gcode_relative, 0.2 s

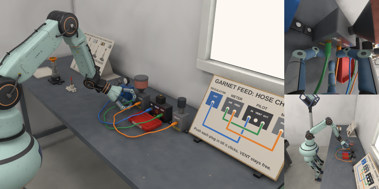R 596 62 886, 69 -47 -55, -23 -86 45, 27, tips 0 -22 134, 18 10 132, -18 11 133. Base. Camera -89 -1036 1533, 51 75 -42, 83 -56 0

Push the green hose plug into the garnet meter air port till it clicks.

G91 G1 X0.4 Y-1.3 Z1.8 A0.0 B0.0 C0.0 S25.0
M100 (thumb) 0.0 1.0 -0.7
